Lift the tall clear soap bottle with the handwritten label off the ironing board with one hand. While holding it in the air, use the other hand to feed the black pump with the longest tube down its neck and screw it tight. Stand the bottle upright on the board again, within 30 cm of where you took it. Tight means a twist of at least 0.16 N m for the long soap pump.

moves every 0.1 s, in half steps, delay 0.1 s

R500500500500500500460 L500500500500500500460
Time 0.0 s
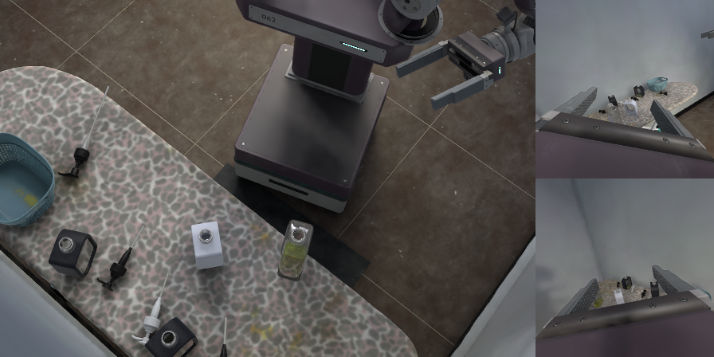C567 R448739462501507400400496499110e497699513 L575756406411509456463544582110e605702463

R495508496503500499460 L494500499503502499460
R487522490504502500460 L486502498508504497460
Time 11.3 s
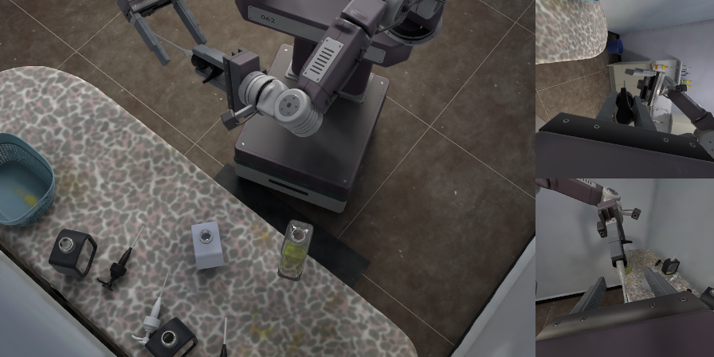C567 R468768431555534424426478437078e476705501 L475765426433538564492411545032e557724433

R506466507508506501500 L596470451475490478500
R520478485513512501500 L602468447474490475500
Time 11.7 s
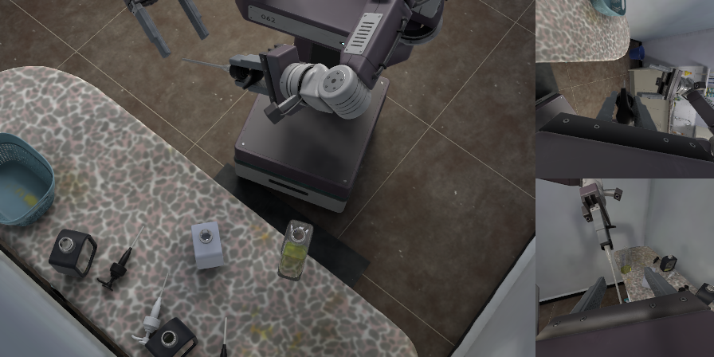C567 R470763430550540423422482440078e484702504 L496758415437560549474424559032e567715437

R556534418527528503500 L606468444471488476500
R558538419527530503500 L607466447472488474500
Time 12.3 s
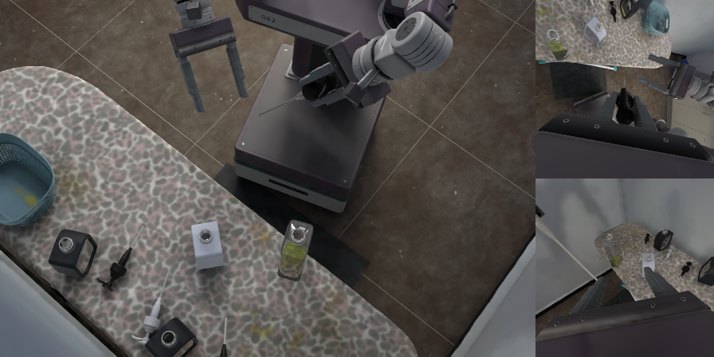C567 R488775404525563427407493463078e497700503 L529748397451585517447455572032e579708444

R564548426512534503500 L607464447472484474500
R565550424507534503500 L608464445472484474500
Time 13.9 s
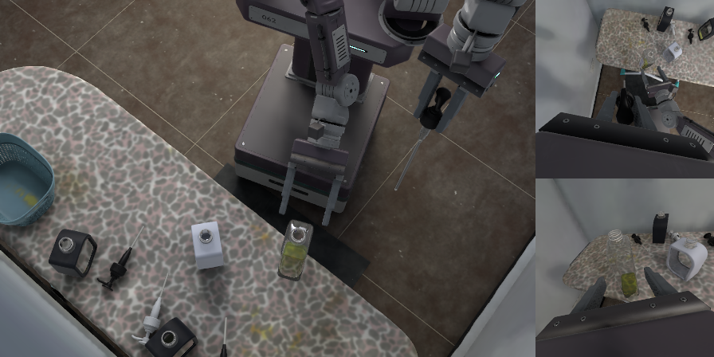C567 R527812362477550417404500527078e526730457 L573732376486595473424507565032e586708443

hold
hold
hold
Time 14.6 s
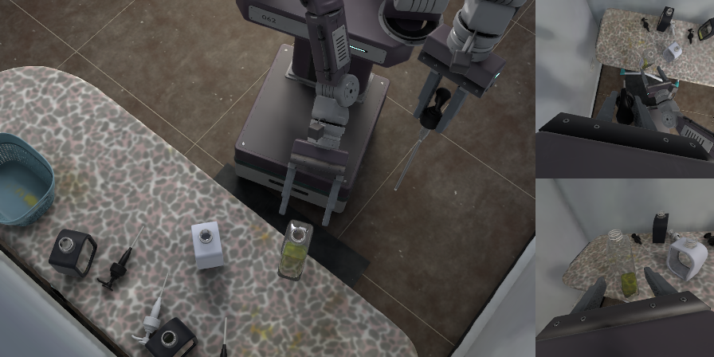C567 R527812362477550417404500527078e526730457 L573733376486595473424507565032e586708443

hold
hold
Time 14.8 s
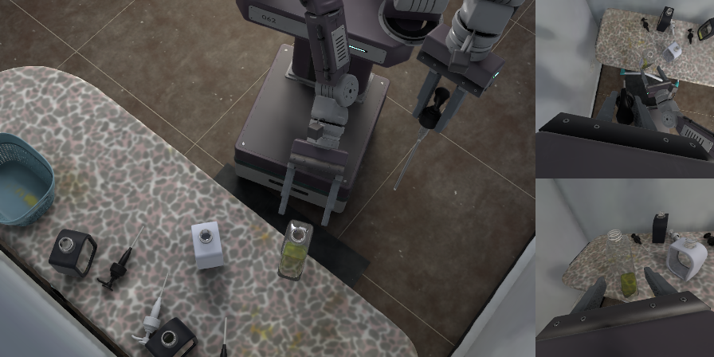C567 R527812362477550417404500527078e526730457 L573733376486595473424507565032e586707444

R495504491
R493512477500502500500
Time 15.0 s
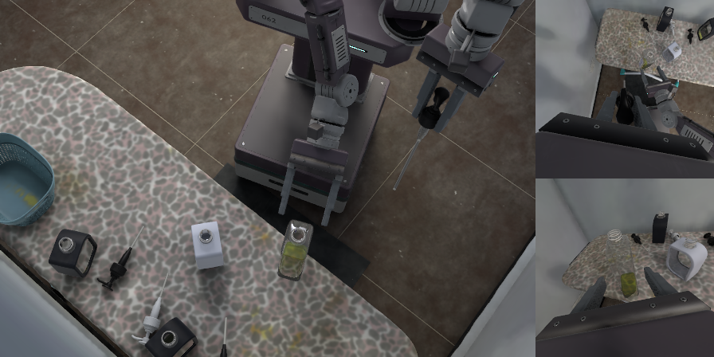C567 R527812362477550417404500527078e526730457 L573733376486595473424507565032e586707444

R487522459
R485528450500504500500
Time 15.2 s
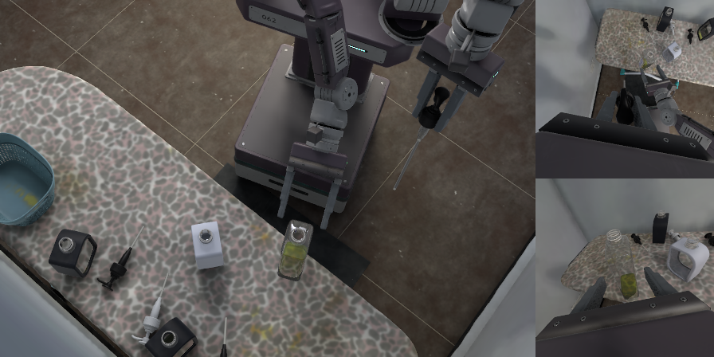C567 R526813359476550417404500527078e525732455 L573733376486595473424507565032e586707444

R484530447
R486526452
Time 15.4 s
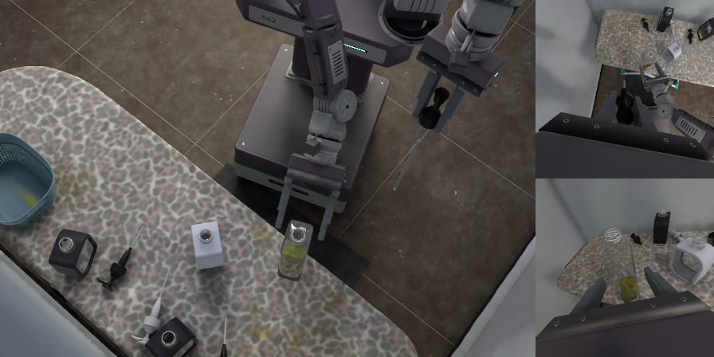C567 R525816355476550417404500528078e525737452 L573733376486595473424507565032e586707444

R488520464498500499500
R490514474
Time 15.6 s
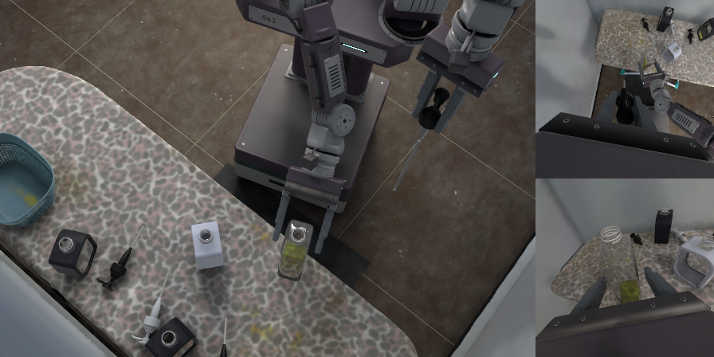C567 R524820348475551418404500529078e525743449 L573733376486595473424507565032e586707444

R495506487
hold
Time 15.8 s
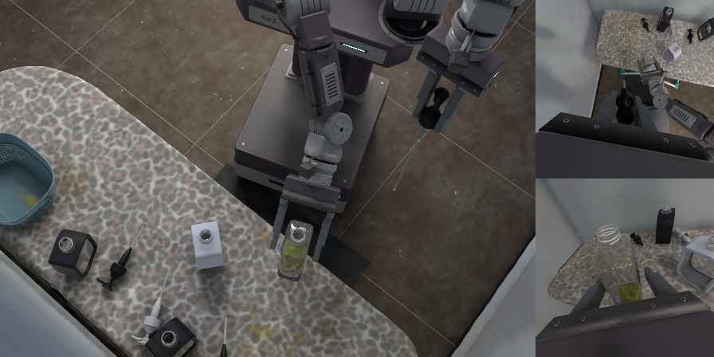C567 R523822345474550418404500530078e524746447 L573733376486595473424507565032e586707444

hold
R499498502500500500495
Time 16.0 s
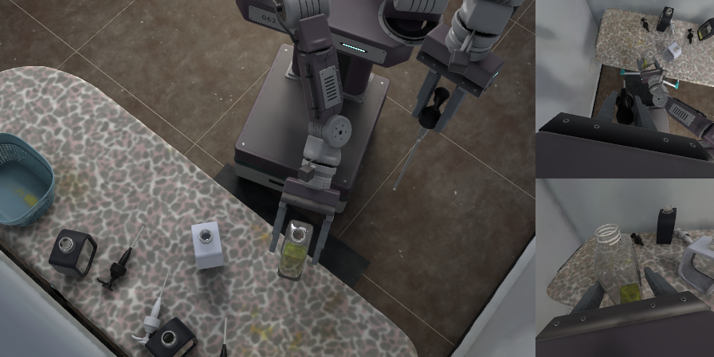C567 R522822344475550417404500529078e524747447 L573733376486595473424507565032e586707444

R499498502
hold
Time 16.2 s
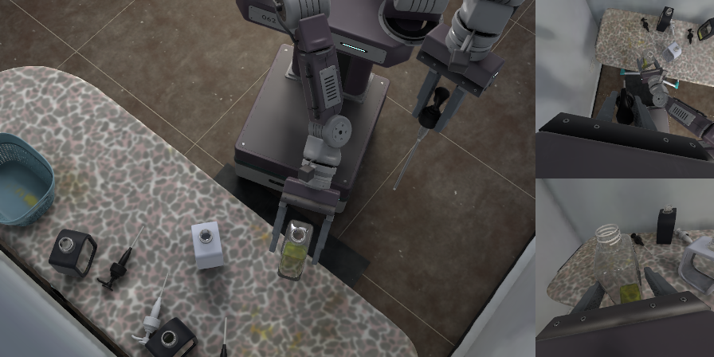C567 R522822344475550417404500529074e524747447 L573733376486595473424507565032e586707444

R498498504500500500495
hold
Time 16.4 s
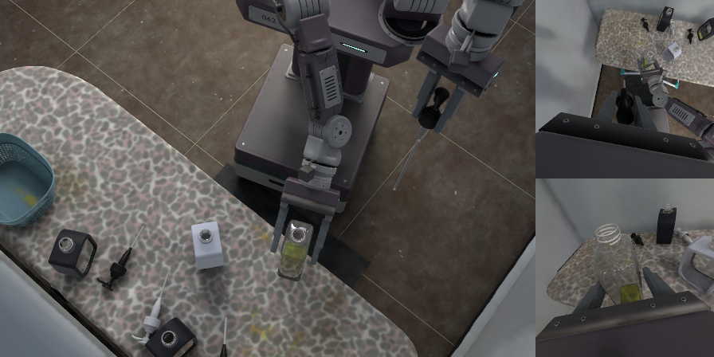C567 R523822344475550417404500529068e524747447 L573733376486595473424507565032e586707444

R499498502500500500495
hold
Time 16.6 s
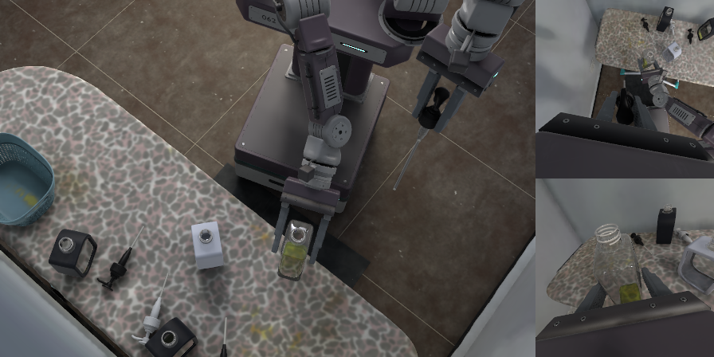C567 R522822344475550418404500529068e524747447 L573733376486595473424507565032e586707444

R499498502498500499495
hold
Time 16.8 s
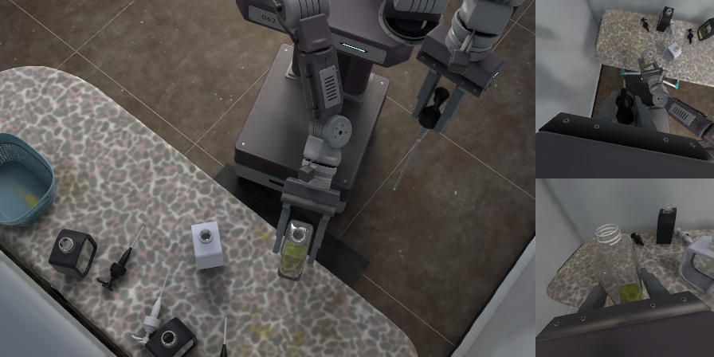C567 R523822344475550417404500529058e524747447 L573733376486595473424507565032e586707444

R498498504500500500495
hold
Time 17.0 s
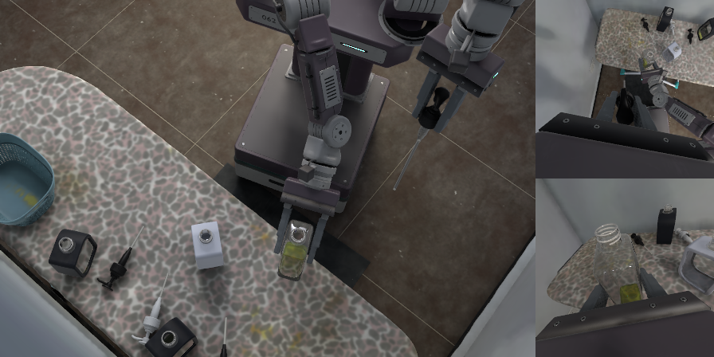C567 R522822344475550417404500529058e524747447 L573733376486595473424507565032e586707444

R499498502500500500495
hold
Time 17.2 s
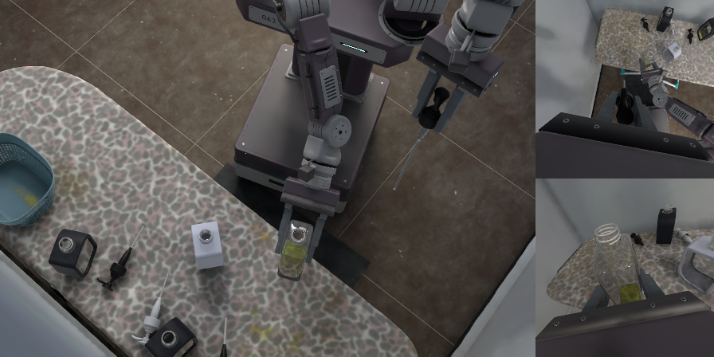C567 R522822344475550417404500529052e524747447 L573733376486595473424507565032e586707444

hold
hold
R499498502500500500495
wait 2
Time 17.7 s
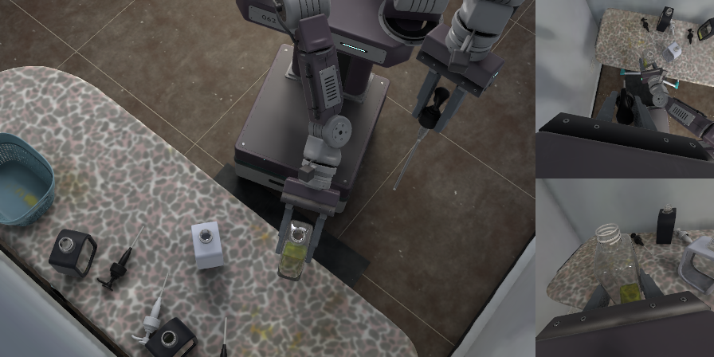C567 R522822344474550418404500530051e524747447 L573733376486595473424507565032e586707444

R499484502
R501468503
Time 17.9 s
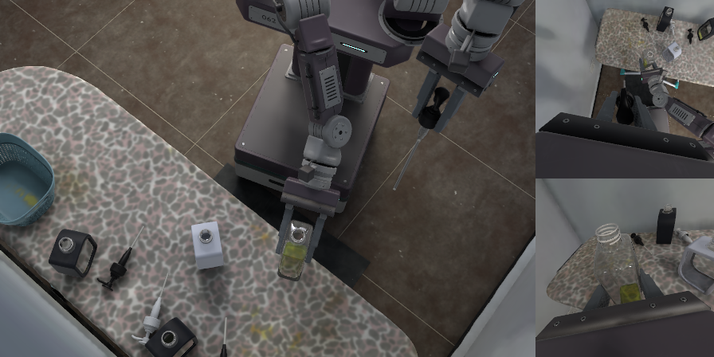C567 R522822344474550418404500530051e524747447 L573733376486595473424507565032e586707444

R505448502497498501500
R514440504497496503500
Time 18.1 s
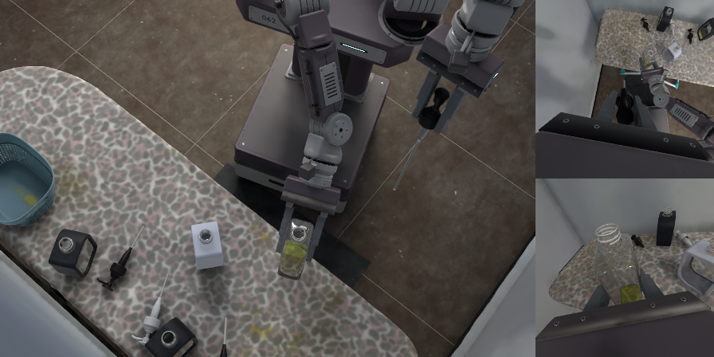C567 R523818344475551418404500529051e524745448 L573733376486595473424507565032e586707444

R536446507493490506500
R561462510489482510500
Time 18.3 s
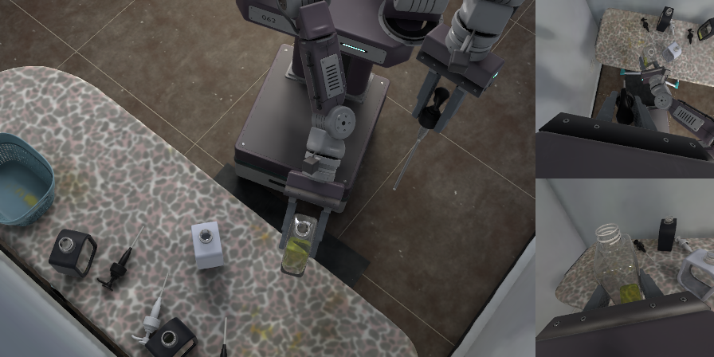C567 R525812345476549416404499527051e524741449 L573733376486595473424507565032e586707444

R580476512485476513500
R590484514485474513500
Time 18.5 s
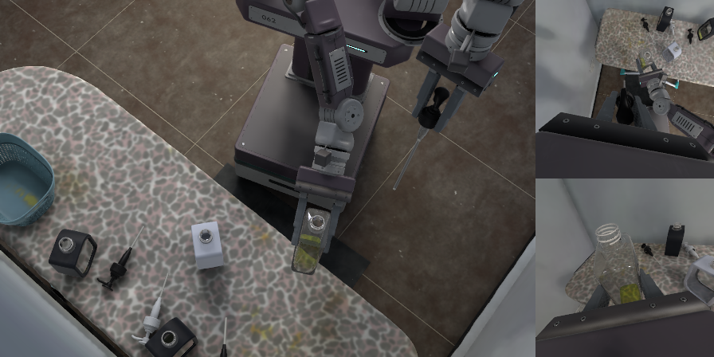C567 R532809346480544413402496520051e526739451 L573733376486595473424507565032e586707444

R593488517484472512500
R592488519484472512500
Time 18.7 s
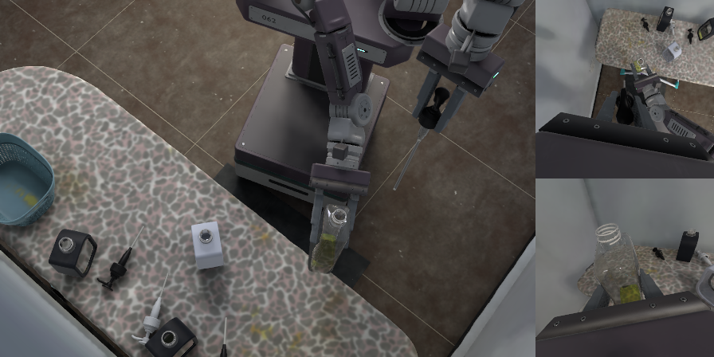C567 R542808347486539409401492511051e529740452 L573733376486595473424507565032e586707444

R584490518486474511500
R572492515487476510500
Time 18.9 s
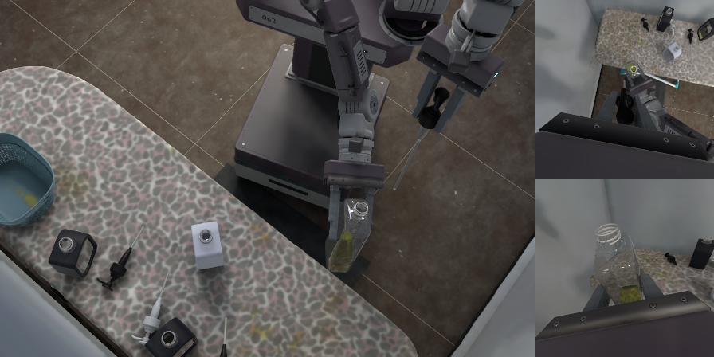C567 R551807349494533406401488502051e532741454 L573733376486595473424507565032e586707444

R553494513490482509500
R535496509493488506500
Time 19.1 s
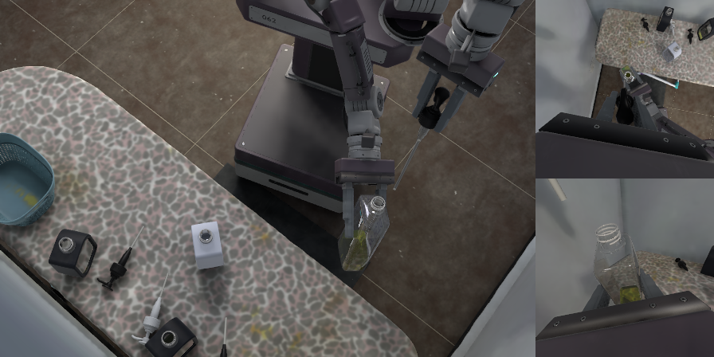C567 R559806350501528404401484495051e535742454 L573733376486595473424507565032e586707444

R519496506
hold
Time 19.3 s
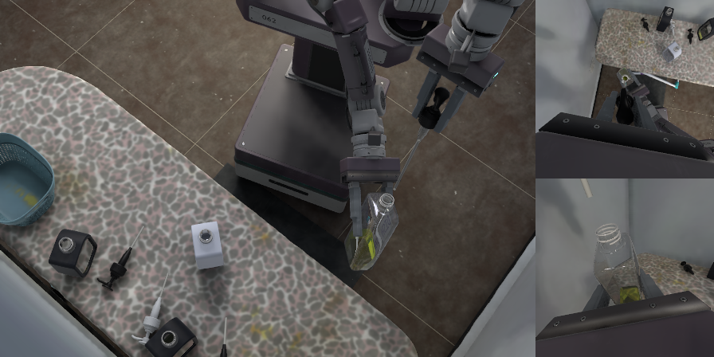C567 R562806351503527404402482492051e536743455 L573733376486595473424507565032e586707444

hold
hold
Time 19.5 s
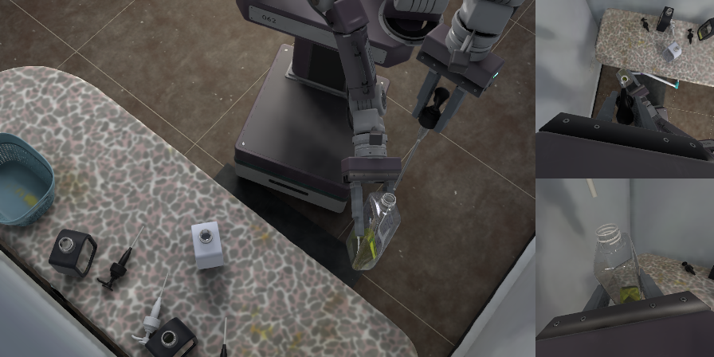C567 R562806351504527404402482492051e536743455 L573733376486595473424507565032e586707444

hold
R499496502498498499500 L498508499
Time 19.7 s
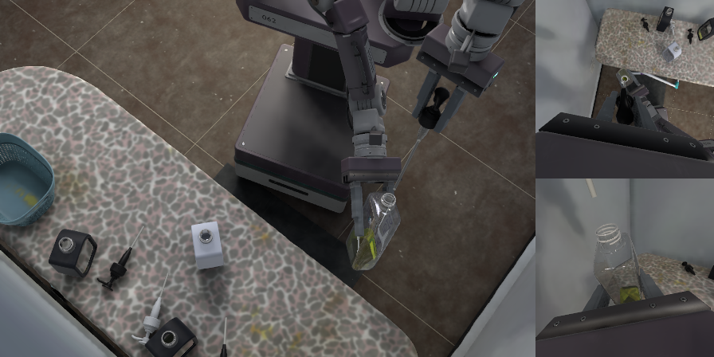C567 R562806351504527404402482492051e536743455 L573733376486595473424507565032e586707444

L496518494501502503500
L495530491
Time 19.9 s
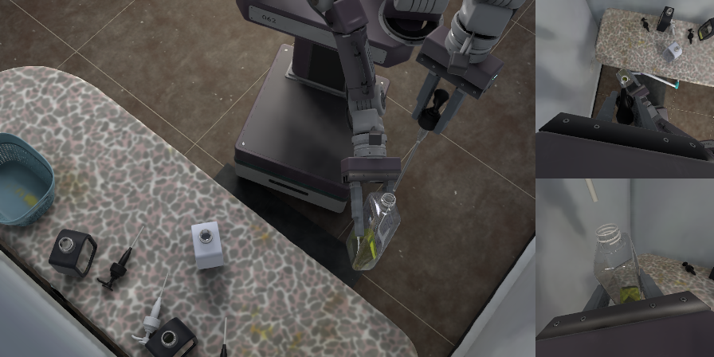C567 R562806351504526404402483491051e536743455 L572734375485595473425507565032e586707444

L493538490
L491550490
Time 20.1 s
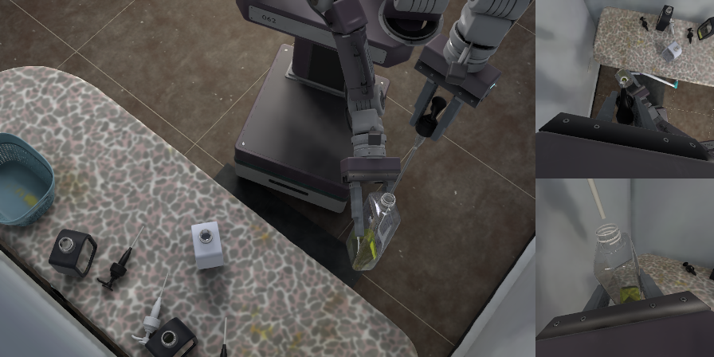C567 R562806351505526404402483491051e536743455 L572738374484595474425506566032e587707445

L489562486
L487576481
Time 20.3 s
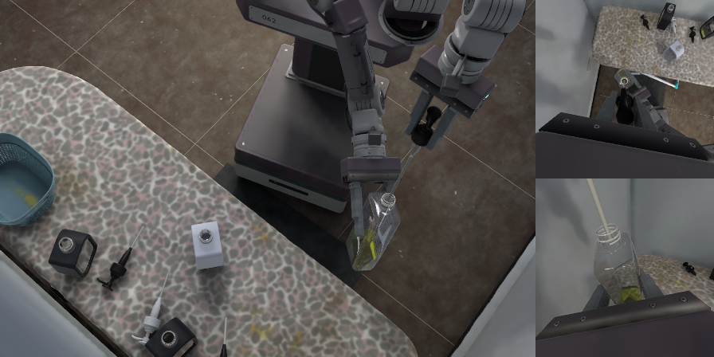C567 R562806351504526404402483491051e536743455 L571744372484595474425506566032e586706447

L484590477
L483596475
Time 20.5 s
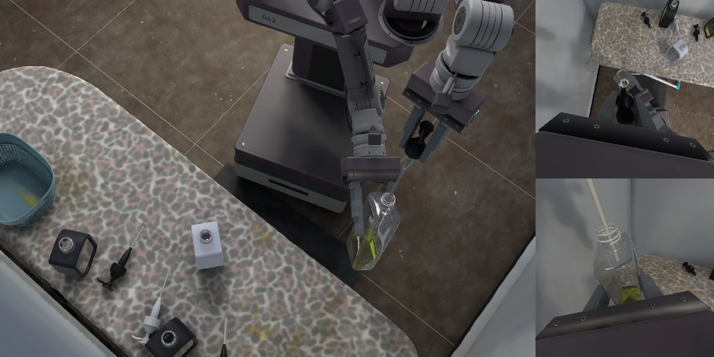C567 R562806351504526404402483491051e536743455 L570752370484595474425506566032e586705448

L484594477
L485586480
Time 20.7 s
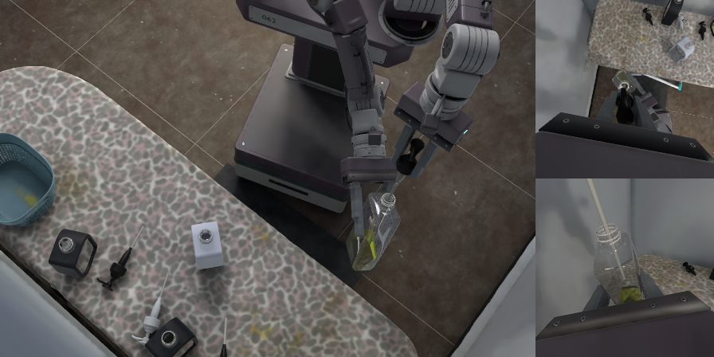C567 R562806351504526404402483491051e536743455 L569760367484595474425506566032e586705448

L486574483
L490556487
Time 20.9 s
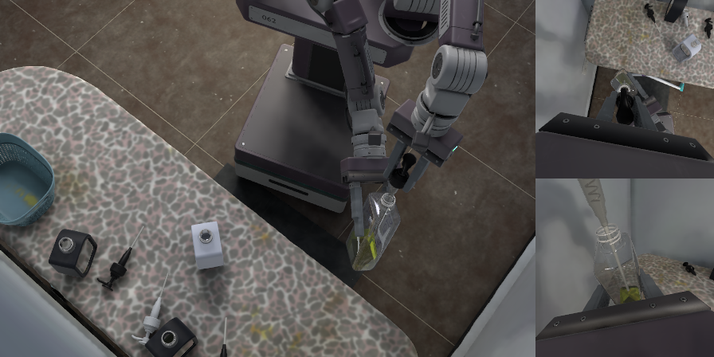C567 R562806351504526404402483491051e536743455 L567770365484595474425506566032e585706446

L492538492
L495522496499494502500
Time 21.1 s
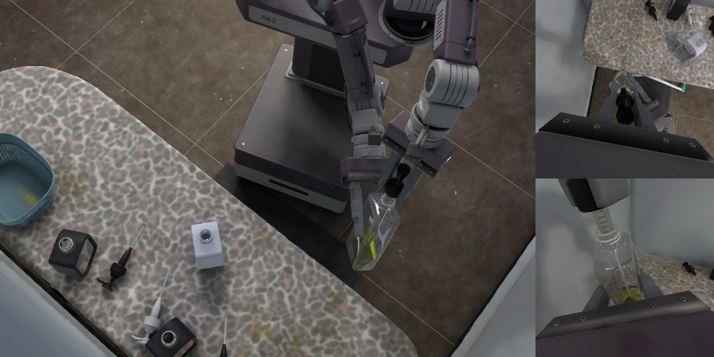C567 R562806351504526404402483491051e536743455 L566778363484595474425506566032e585707444

L496512498501488503500
L498506499504478506500
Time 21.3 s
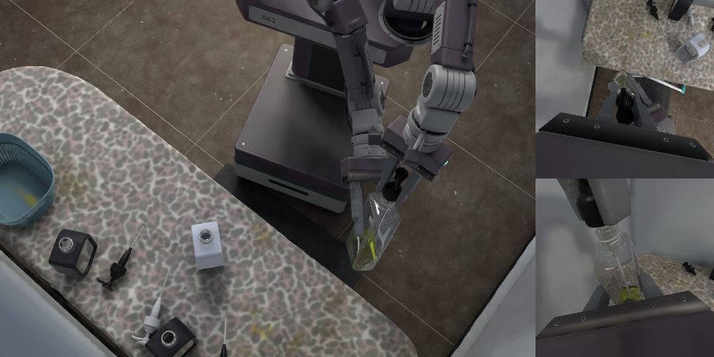C567 R562806351504526404402483491051e536743455 L566780362484595473423505564032e584708444

L497504501505468509500
L497504501507462510500
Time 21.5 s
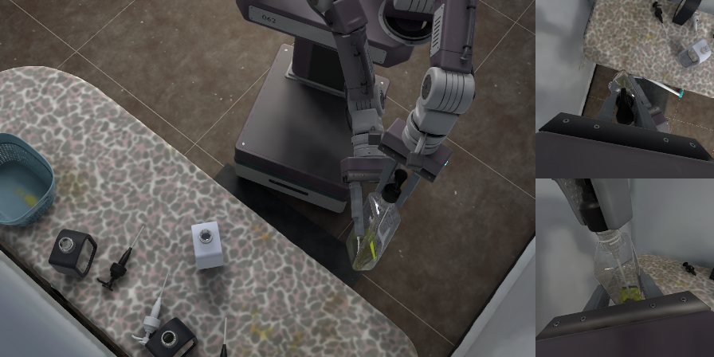C567 R562806351504526404402483491051e536743455 L565781362484595474418502557032e584708443

L499502502505464509500
L499502502503470508500
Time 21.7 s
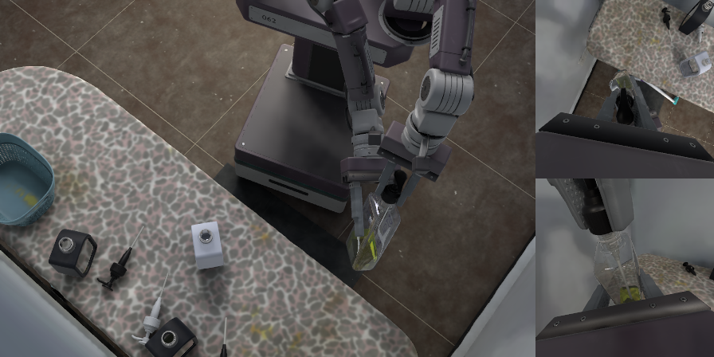C567 R562806351504526404402483491051e536743455 L565781362485595474410498544032e584708443

L499500502502478505500
L499498502503488503500
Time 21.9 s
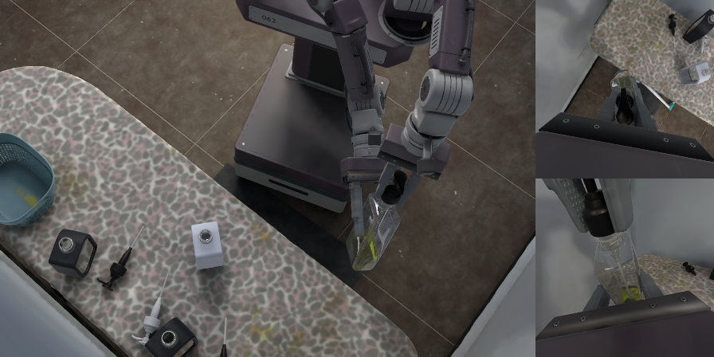C567 R562806351504526404402483491051e536743455 L565782362485595473407495535032e584708443

hold
hold
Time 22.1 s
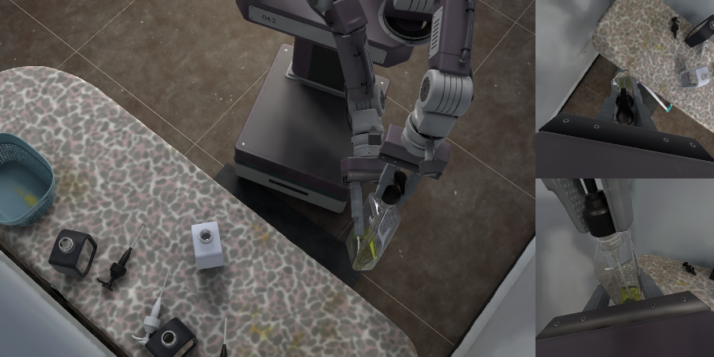C567 R562806351504526404402483491051e536743455 L565782362485595474405493532032e584708443

L498498504498500499500
hold
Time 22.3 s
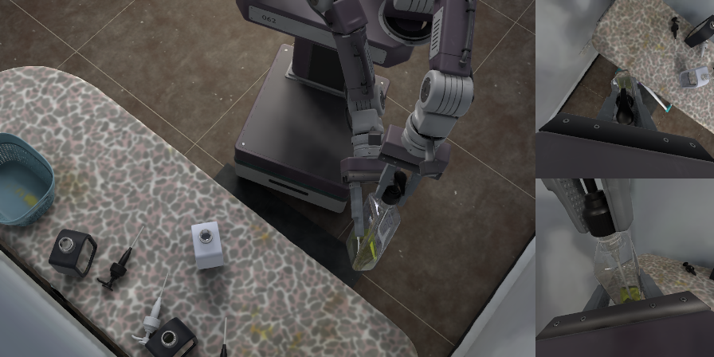C567 R562806351504526404402483491051e536743455 L565782362485595474405493532032e584708442

L498498505498500499500
L498500504
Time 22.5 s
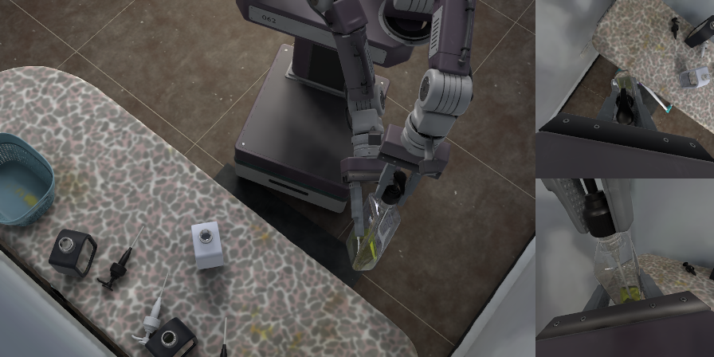C567 R562806351504526404402483491051e536743455 L565782362485595473405494532032e584708443

L499502502
L499504502
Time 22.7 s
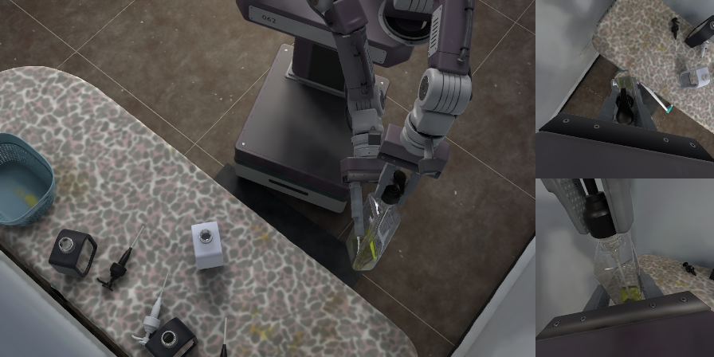C567 R562806351505526404402483491051e536743455 L565782362485595473405494532032e584708443

L497502501
hold
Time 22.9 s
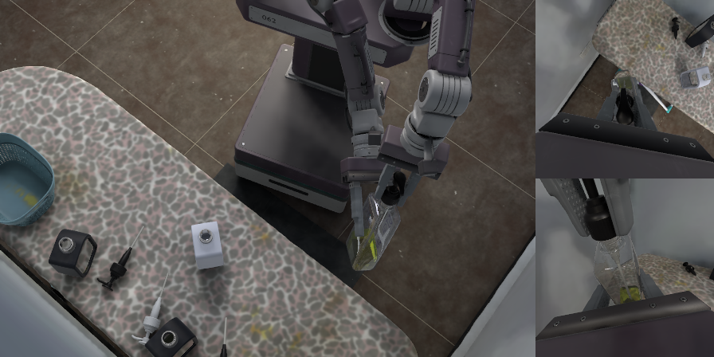C567 R562806351505526404402483491051e536743455 L565783362485595473405494532032e584708443

hold
hold
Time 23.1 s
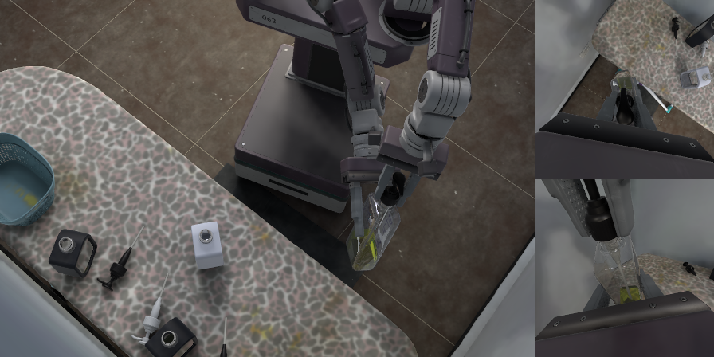C567 R562806351504526404402483491051e536743455 L565783362485595473405494532032e584708443

hold
hold
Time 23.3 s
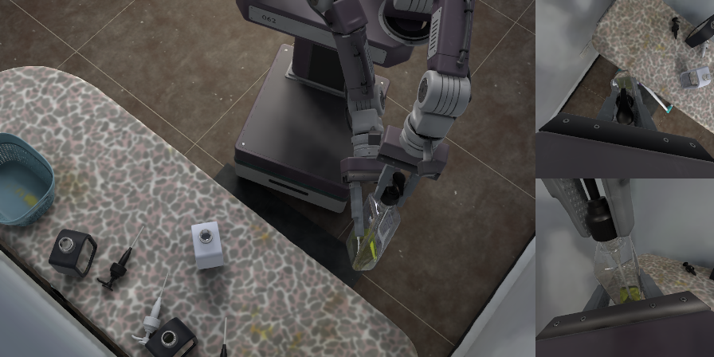C567 R562806351505526404402483491051e536743455 L565783362485595473405494532032e584708443

hold
hold
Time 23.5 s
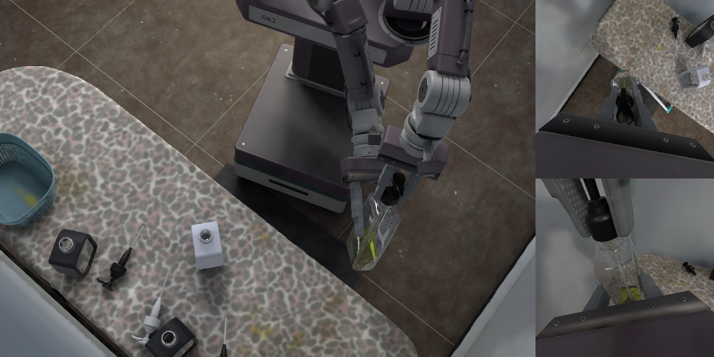C567 R562806351504526404402483491051e536743455 L565783362485595473405494532032e584708443

L497506501
L498514499
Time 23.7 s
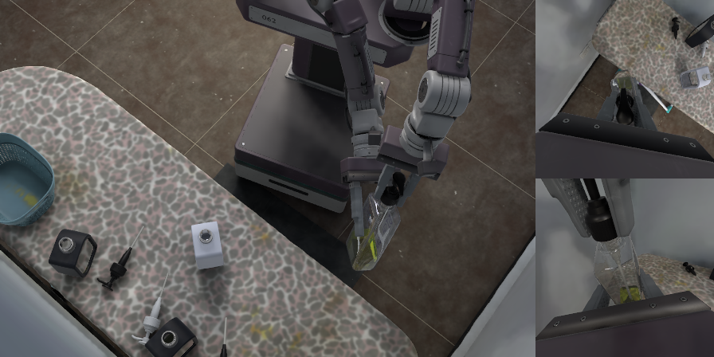C567 R562806351504526404402483491051e536743455 L565783362485595473405494532032e584708443

L498514499
L497510501499504497500
